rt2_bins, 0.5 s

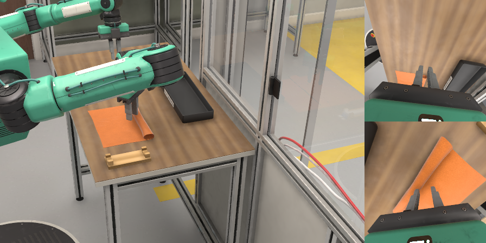R 509 -75 837, 1 0 -100, -86 -51 -1, 31. L 591 193 934, -6 -20 -98, 97 -26 0, 13. Base. Camera -251 -1500 1826, 48 70 -53, 83 -56 2

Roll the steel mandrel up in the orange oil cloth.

0 153 121 141 128 128 128 183 128 128 128 128 128 128 225 128 128 128
